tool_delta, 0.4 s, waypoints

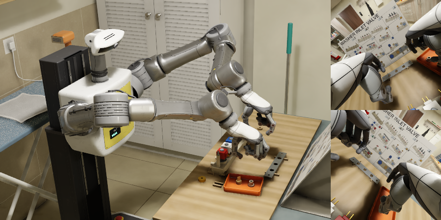R 234 858 1440, 3 100 4, 95 -2 -30, 29, tips 15 20 123, 16 83 124, 7 47 80, -11 44 71. L 286 831 1572, 0 100 -5, -88 2 47, 29, tips 15 -21 123, 16 -85 127, 7 -48 80, -11 -44 72. Base. Camera 954, -2 42 91, 100 6 0

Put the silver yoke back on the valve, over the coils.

R521556541498503521497t500502499i500496499m500500500r500500499 L450433562500504500498t500499500i500506497m500500499r500500499 B500500500
